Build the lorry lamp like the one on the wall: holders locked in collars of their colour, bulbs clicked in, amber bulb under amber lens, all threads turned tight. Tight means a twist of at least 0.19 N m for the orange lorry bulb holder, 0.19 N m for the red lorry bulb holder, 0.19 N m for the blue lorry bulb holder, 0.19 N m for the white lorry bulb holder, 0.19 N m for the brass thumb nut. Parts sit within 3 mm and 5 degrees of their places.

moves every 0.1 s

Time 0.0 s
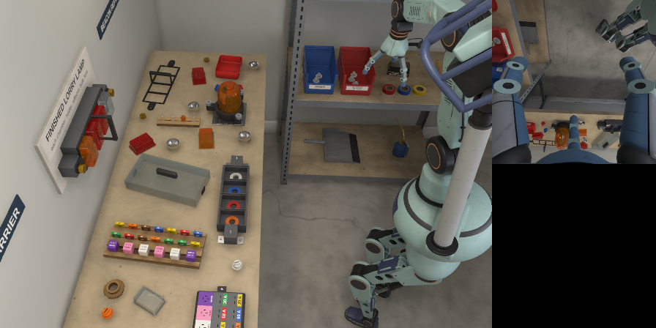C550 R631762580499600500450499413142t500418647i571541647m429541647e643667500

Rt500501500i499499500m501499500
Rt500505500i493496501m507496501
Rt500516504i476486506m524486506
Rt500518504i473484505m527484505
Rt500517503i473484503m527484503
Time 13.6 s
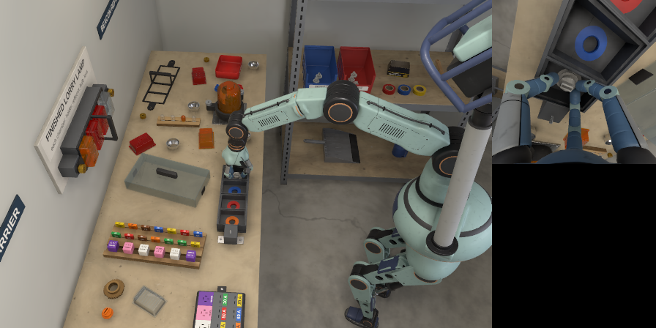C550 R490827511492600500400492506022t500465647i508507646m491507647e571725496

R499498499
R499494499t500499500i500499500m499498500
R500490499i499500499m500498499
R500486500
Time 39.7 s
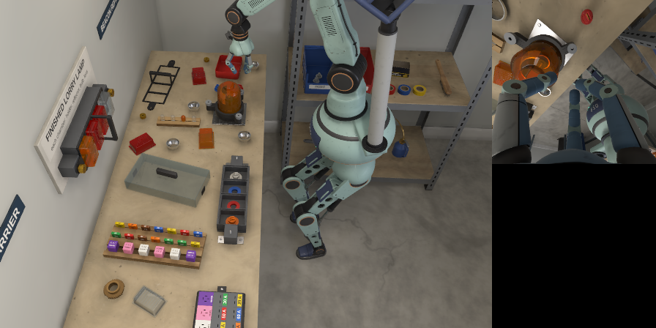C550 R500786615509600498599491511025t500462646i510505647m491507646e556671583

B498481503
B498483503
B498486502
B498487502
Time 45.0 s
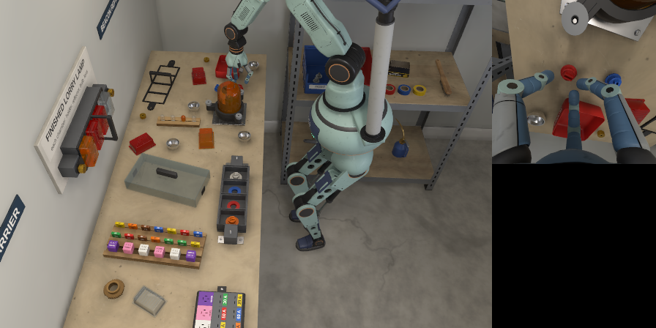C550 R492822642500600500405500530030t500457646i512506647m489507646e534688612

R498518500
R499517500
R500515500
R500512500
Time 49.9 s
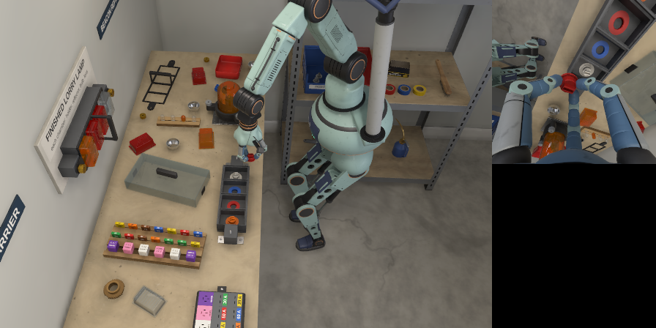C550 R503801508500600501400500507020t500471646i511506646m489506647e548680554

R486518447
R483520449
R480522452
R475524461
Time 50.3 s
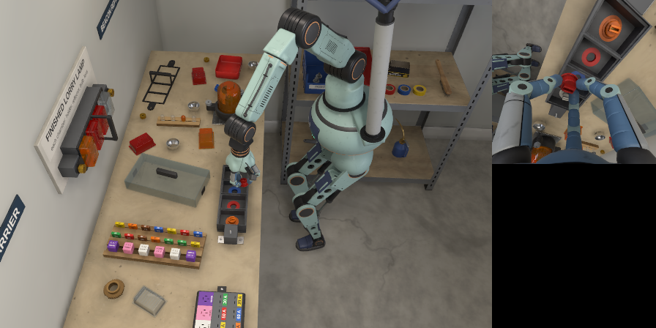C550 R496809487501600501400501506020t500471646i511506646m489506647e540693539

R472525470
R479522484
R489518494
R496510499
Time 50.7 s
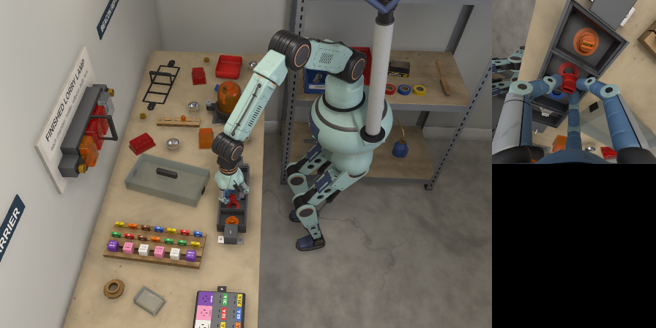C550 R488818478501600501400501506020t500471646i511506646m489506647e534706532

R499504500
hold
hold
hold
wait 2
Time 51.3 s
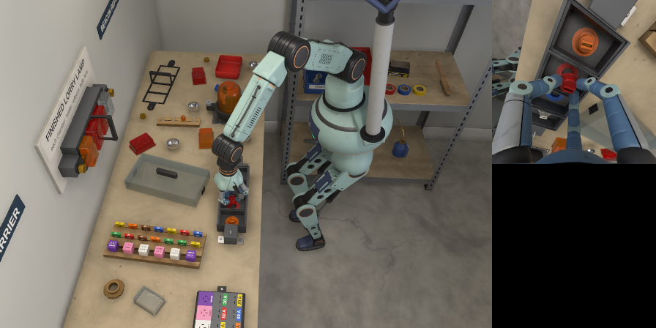C550 R488819478500600500400500506020t500471646i511506646m489506647e534706532

R502509501501499505500
R504517502501499509500
R504515501500499507500
R502511501
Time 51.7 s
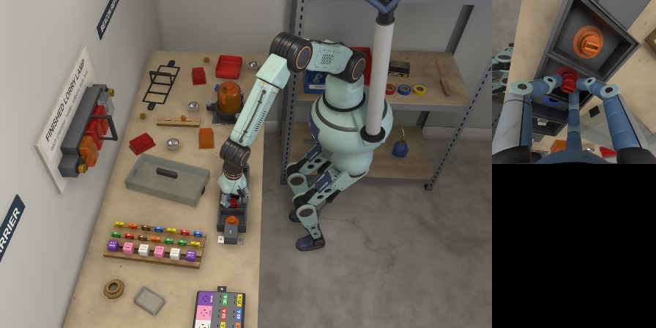C550 R489825479492600501400492505020t500471646i511506646m489506647e535706530

R500508501
R499507501
R500506500t500501501i500501500m502500498
Rt500502502m501500499
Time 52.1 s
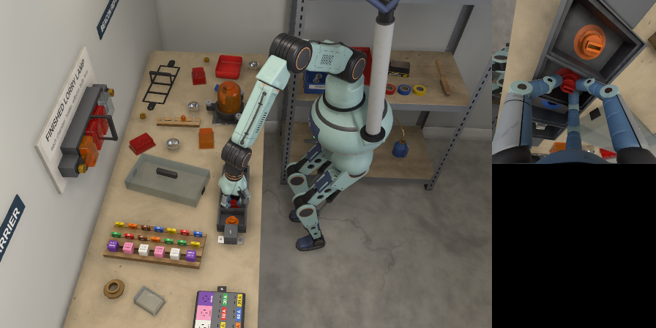C550 R489826479491600500401491505020t500470646i510506646m489506647e535707530

Rt500503502
Rt500505501i501498501
Rt500493500i501500500m501499499
Rt500496498
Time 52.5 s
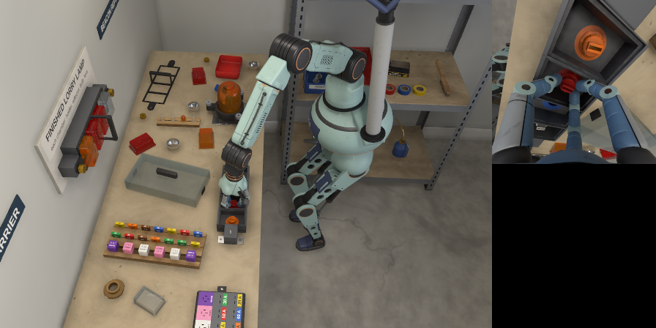C550 R489827479491600501401491505019t500470649i508507646m490507647e535707530

Rt500496498
Rt500495499
Rt500492500i504502501
Ri505502502
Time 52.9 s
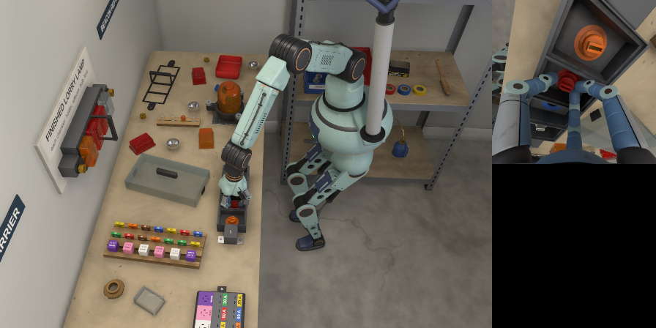C550 R489827479491600501401491505022t500463647i507506645m492506645e535707530

Rt500491501i506503503
hold
Rt500496501i501500501
Rt500495501
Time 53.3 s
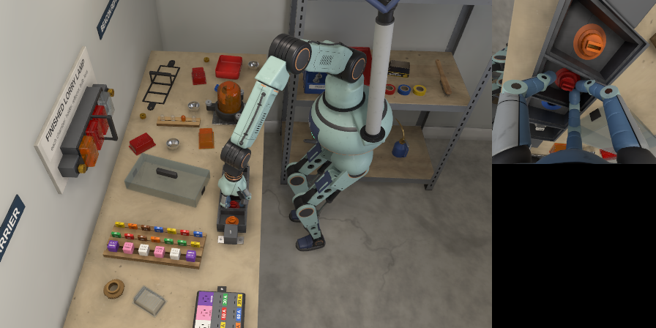C550 R488827479491600501401491505024t500460647i508507646m492506645e534707530

Rt500494501i501500501
Rt500492501i502500501
Rt500491500
Rt500490500i503500500
R501501500
R501499500
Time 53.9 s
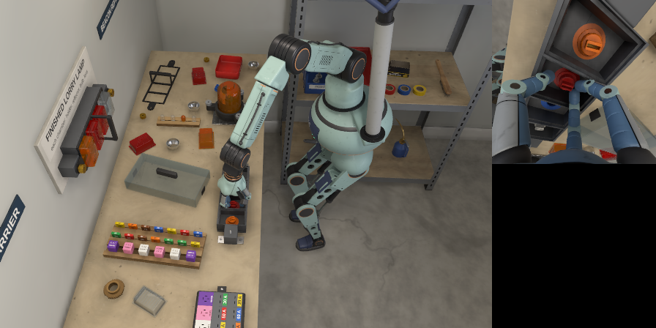C550 R488827479492600501400492505025t500458648i508506645m492506645e534707530

R502495499
R502490499
R502484500t500504500i499501500
R501478501t500508500
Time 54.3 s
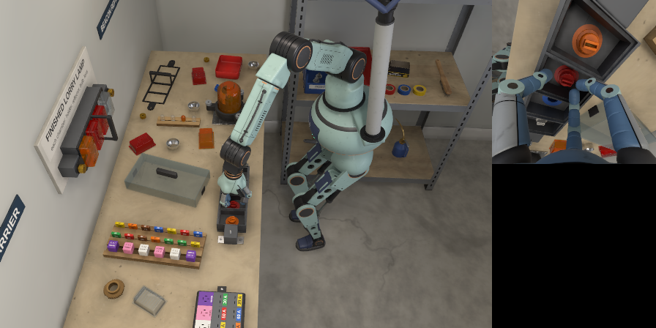C550 R488823479491600501400491505029t500454648i510507646m491506645e535705531

R496473505500502500500t500509499i499500500
R490473513500504499500t500504499
R480479525500507499500t500500499i501499501
R472486535500510499500
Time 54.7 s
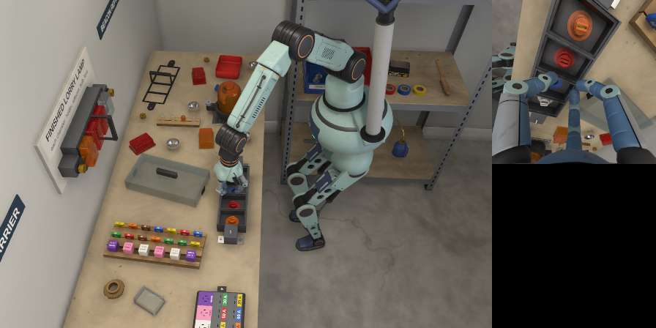C550 R484812485492600501401492511023t500463647i509507646m491506645e536699537

R468491542500512499500
R470494544500512499500
R472496546500512499500t500501500
R474497546500511500500
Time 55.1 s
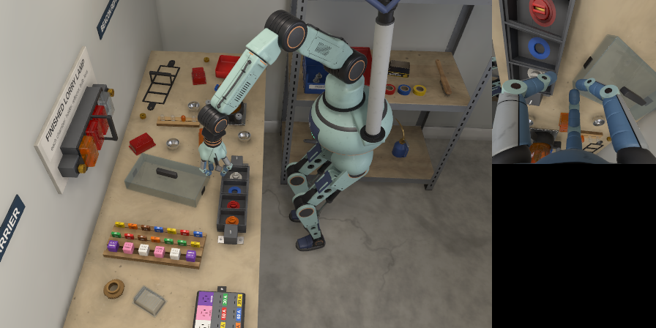C550 R471809504494600502404494529024t500462647i510506647m491506645e531697547

R476498547501511500500
R478498547501512499500
R479499549500512499500
R481499549500511500500
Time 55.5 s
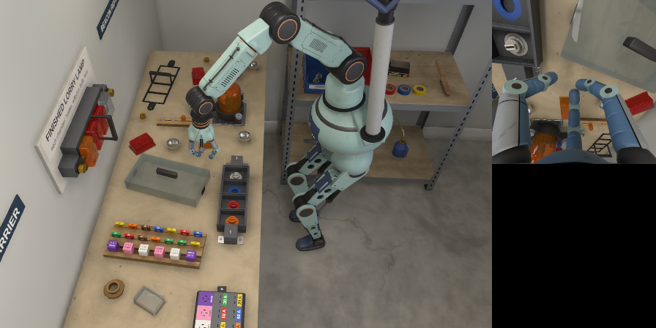C550 R461808524496600503411495545024t500463647i510506647m491506645e527696556

R483500551500512500500
R485500551500512499500
R487500552500512499500
R489500552500511500500
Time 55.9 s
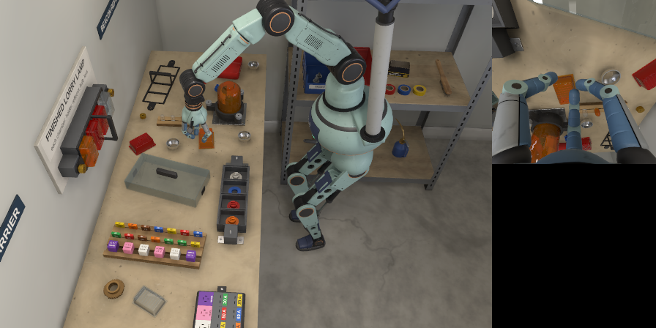C550 R454808547497600503420496560024t500463647i510506647m491506645e524695566

R492501553500511500500
R494502553500512500500
R496502553500512499500
R498502552500511499500
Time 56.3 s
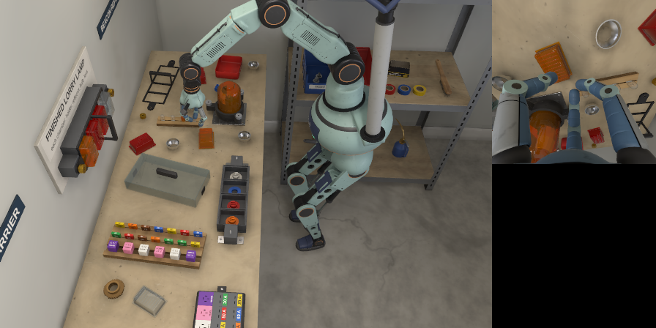C550 R452809569498600502432497573024t500463647i510506647m491506645e522694577

R501502553500512500500
R503502553499512500500
R505502554499512499500
R506503553500511499500
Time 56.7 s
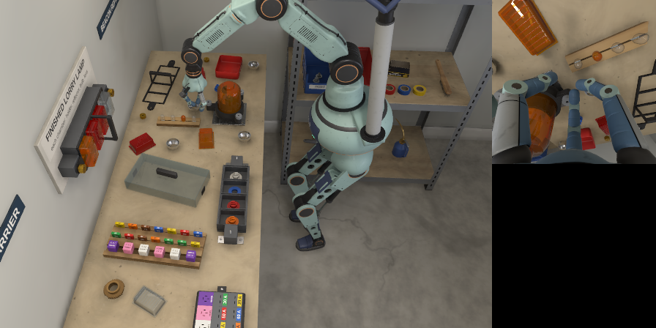C550 R453810593499600501446499584024t500463647i510506647m491506645e522694587

R509504553500511500500
R511504552500512500500
R513504551500511500500
R515505550500509499500
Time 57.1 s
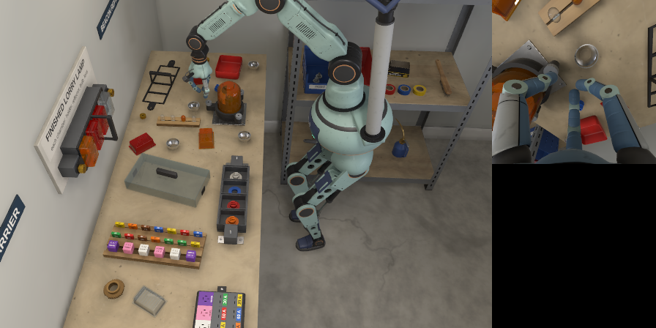C550 R457811615499600500461500592024t500463647i510506647m491506645e523694598

R518506550500506499500
R519506548
R520508547
R520510542
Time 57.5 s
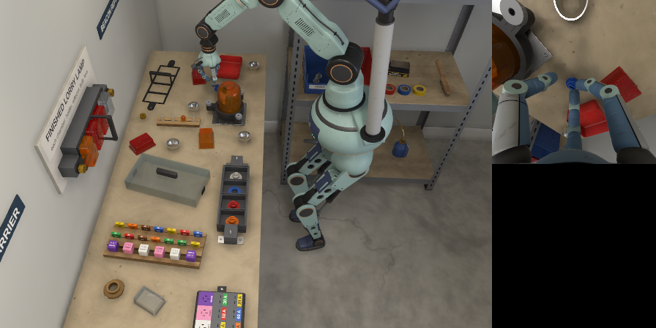C550 R465814636500600500466500594024t500463647i510506647m491506645e525695608

R514512528
R508513514
R503509505
hold
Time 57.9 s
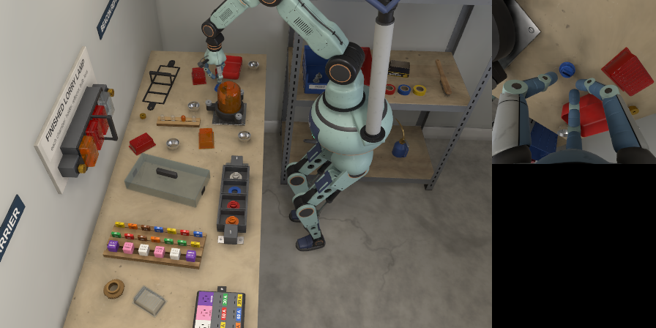C550 R470819645500600500465500594024t500463647i510506647m491506645e525697613

hold
hold
Rt500494500i502501500m497501501
hold
hold
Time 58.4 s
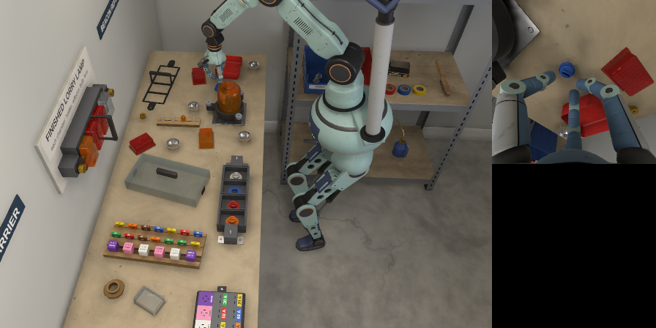C550 R470819645500600500465500594027t500460647i511506646m490506646e525697613

hold
hold
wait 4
R500508499
R500516498500499500500
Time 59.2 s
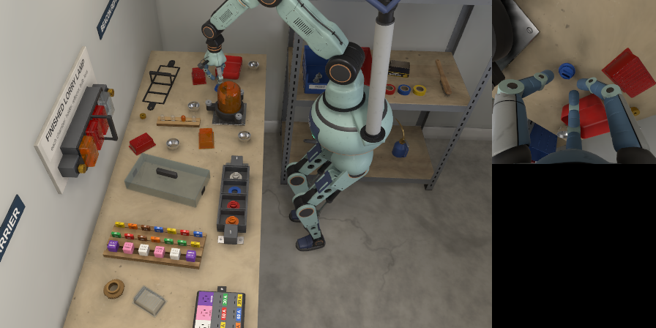C550 R470822644500600500465500594031t500457647i512507647m489507646e525698613

R500520498
R500518499
R500515499
R500511500
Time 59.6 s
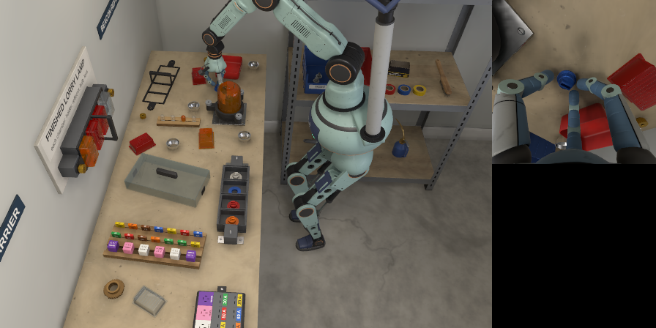C550 R470829644500600500465500594031t500457647i512507647m489507646e522702614

R500507500
hold
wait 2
Rt500507500i498499500m501499500
hold
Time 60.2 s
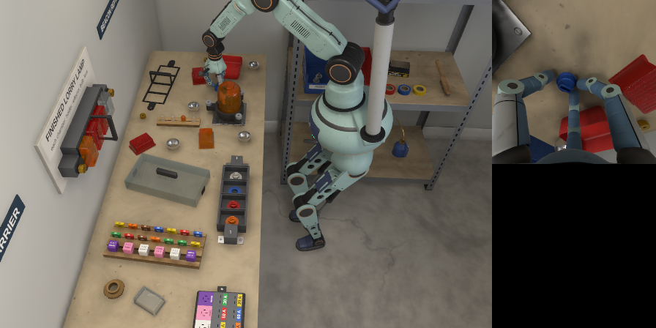C550 R470830644500600500465500594029t500458647i512507647m489506646e521703614

Rt500507500
Rt500507500
Rt500507500
Rt500506500
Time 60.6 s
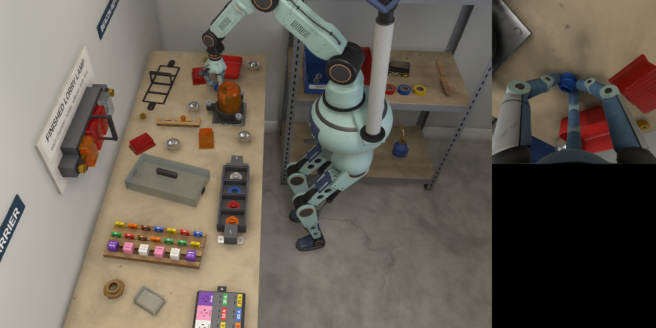C550 R470830644500600500465500594022t500467647i510506647m490506646e521703614

Rt500505500
Rt500507499
Rt500508499i500499500m501499501
Rt500509498i501497500m502497500
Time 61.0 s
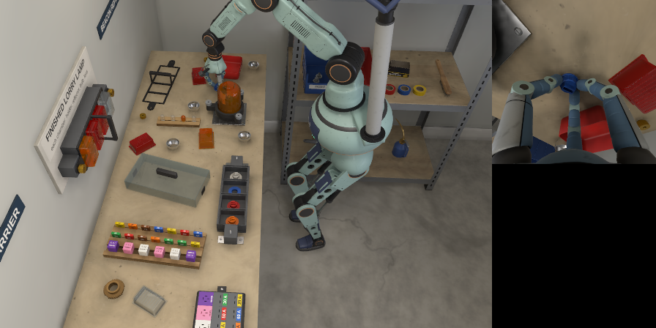C550 R470830644500600500465500594020t500472647i510508647m489508647e521703614

Ri500495499
Rt500506497i499494498m503494498
R500499500t500503498i498492497m503493497
R500491499500499500500
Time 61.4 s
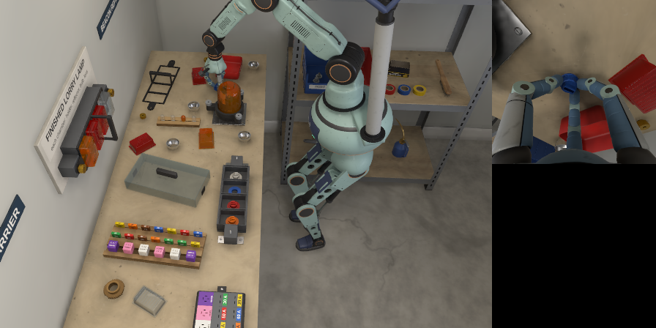C550 R470830644500600500465500594020t500472647i512506647m489507648e521703614

R500481498500498500500
R498467495500495500500
R496456491500491500500
R493453482500489500500
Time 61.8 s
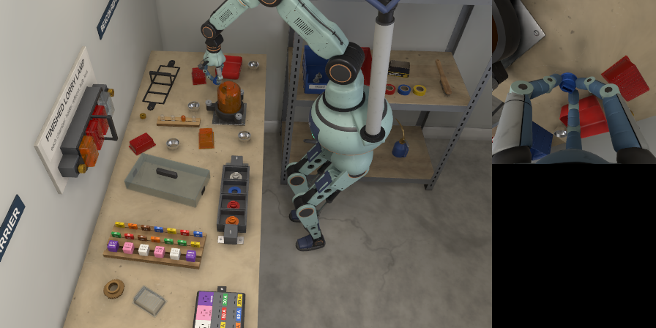C550 R469816642500600500457500590020t500470647i512504647m490505647e526695611

R489456473500488500500
R486463465500488500500
R485470459500488499500
R486476454500488499500
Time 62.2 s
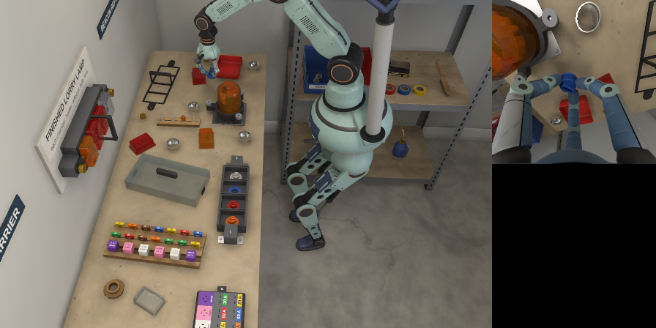C550 R464801630499600501444499583020t500470647i512504647m490505647e531688601

R487482451499488500500
R488487449499488500500
R490491447500488500500
R493495446500489500500
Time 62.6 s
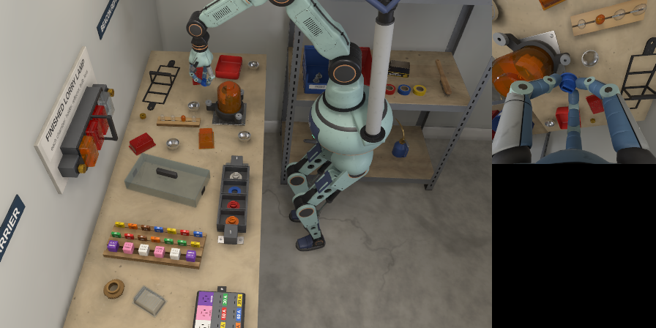C550 R458793605500600501428499569020t500470647i512504647m490505647e531685592

R494497445499489500500
R497499445499488500500
R499501446499488500500
R502503446499488500500
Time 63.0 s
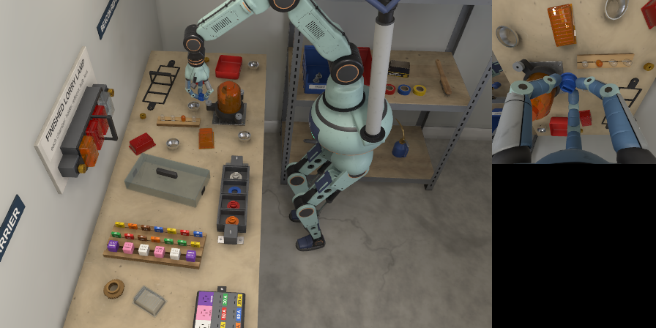C550 R457793584500600501418500557020t500470647i512504647m490505647e531685583

R504505446500488500500
R506506446500488500500
R508507447499488500500
R511509447499488500500
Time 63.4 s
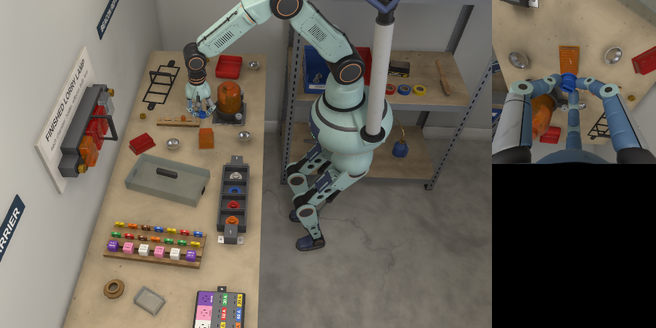C550 R459795558500600501408499539020t500470647i512504647m490505647e531686573

R514510448499488500500
R516511449500488500500
R517511449500488500500
R519512449499488500500
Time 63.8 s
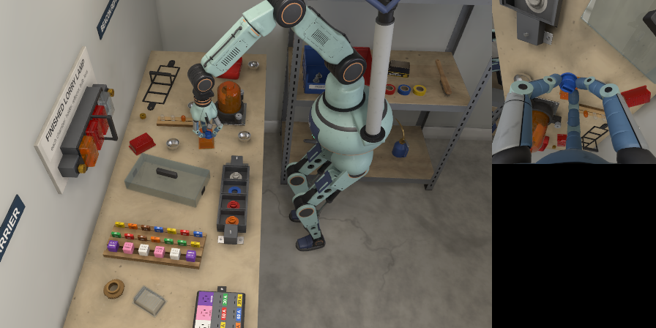C550 R466800536500600501402499522020t500470647i512504647m490505647e532688563

R521513451499489500500
R523515454499490499500
R525516454499491499500
R527517456500495500500
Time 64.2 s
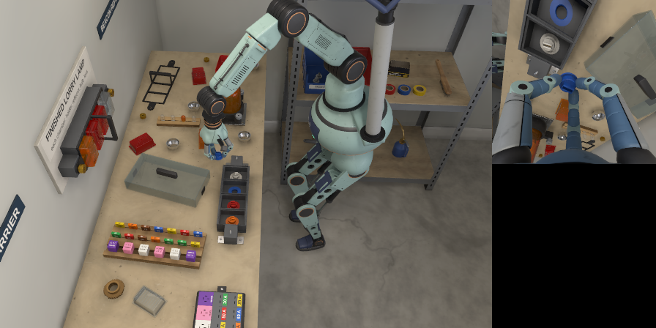C550 R476806515500600500400500507020t500470647i512504647m490505647e533691553

R528517458
R528520461499500500500
R525521466
R517521479
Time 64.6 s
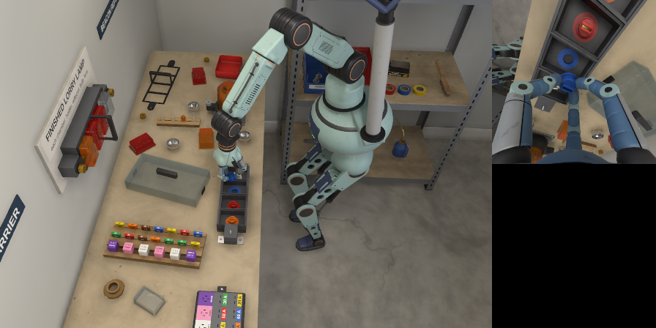C550 R488815498500600501400500505020t500470647i512504647m490505647e535695543

R507518491
R502511499
hold
hold
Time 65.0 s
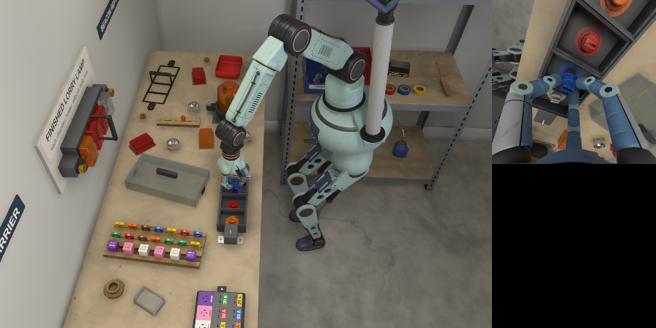C550 R490820496500600500400500506020t500470647i512504647m490505647e534697541

hold
hold
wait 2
R500508500500500504500
R500516499501500507500
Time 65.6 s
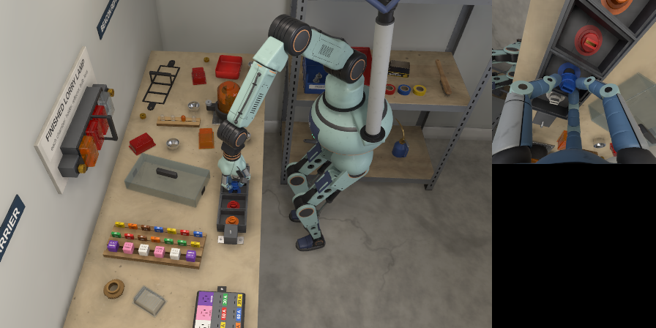C550 R490822496496600500400496506020t500470647i512504647m490505647e534697541

R500515499501500506500
R500510500
R500508500
R500507500
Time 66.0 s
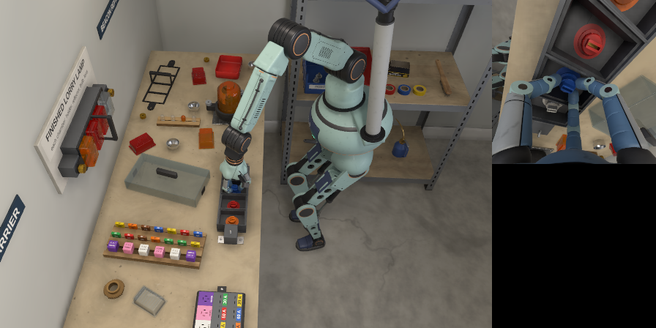C550 R489826496492600501400492506020t500470647i511504647m489505647e534699539

Rt500503499i499501500m501501499
R500505500t500505499
Rt500507499
R499504500t500509498i501499500m500498500
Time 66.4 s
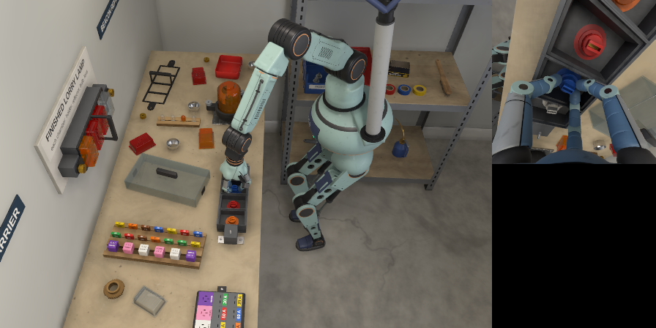C550 R489827496492600501400492506019t500470647i509506647m491507647e534700538

Rt500495499i501500500m500499500
Rt500496499i501499500
Rt500496499
Rt500495499i502500500
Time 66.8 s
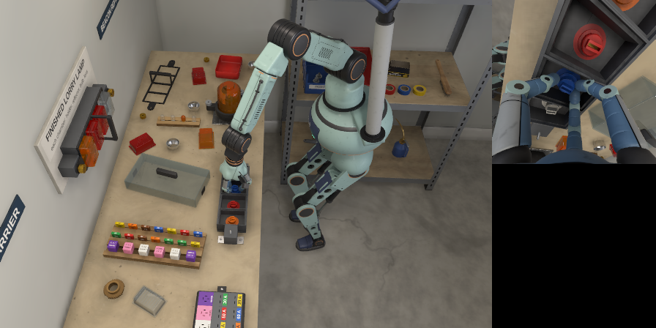C550 R489827496492600501400492506020t500466646i508506646m491506646e534700538

Rt500493500
hold
hold
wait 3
R500500500
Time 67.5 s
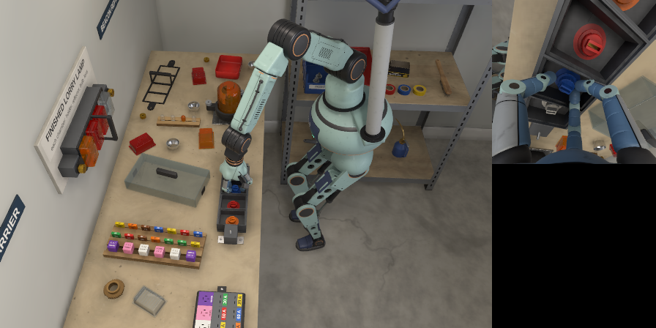C550 R489827496492600501400492506024t500461646i508505645m492506646e534700538

R499499500
R499495500t500500501
R500490500
R500483500
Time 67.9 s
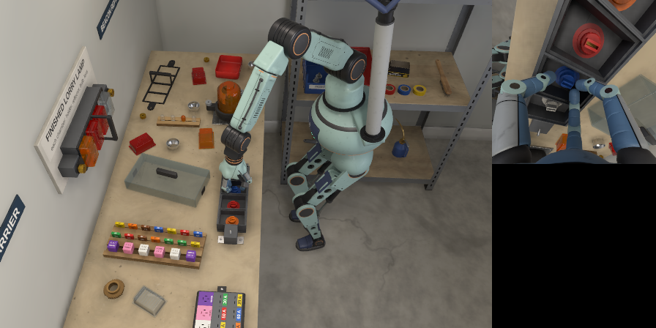C550 R489825496492600501400492506025t500460647i510506646m491506646e534699539

R500478500t500501500
R500474500t500502500
R500474500
R500483500
